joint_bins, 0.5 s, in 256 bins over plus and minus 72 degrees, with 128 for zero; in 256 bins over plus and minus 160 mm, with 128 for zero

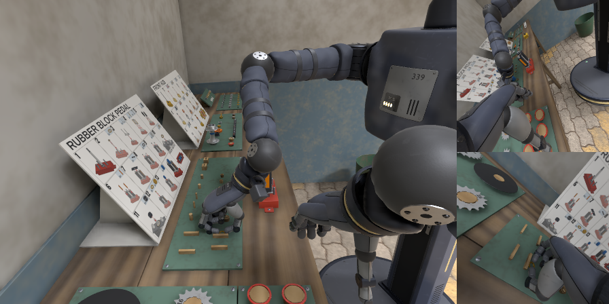R joints 94 5 -117 81 59 -71 109, 602 2 2, 0 0 -100, 94 -34 0, 3, tips 18 33 106, 19 59 108, 7 44 68, -10 41 60, -21 40 55. L joints 52 48 -30 92 99 -102 -59, 496 265 141, 1 0 -100, 11 99 0, 96, tips 15 12 123, 21 -106 124, 4 -106 125, -13 -107 122, -28 -104 102. Torso joints 639. Base. Camera 708 494 447, -24 -87 -42, -95 30 -7

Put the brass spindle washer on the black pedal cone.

131 129 129 130 130 126 127 1 128 128 128 128 128 128 128 128 126 127 129 127 128 128 127 128 128 128 128 128 128 128 255 128 128 128 128 128 128 128 128 128 128 128 128 128 128 128 128 128 128 128
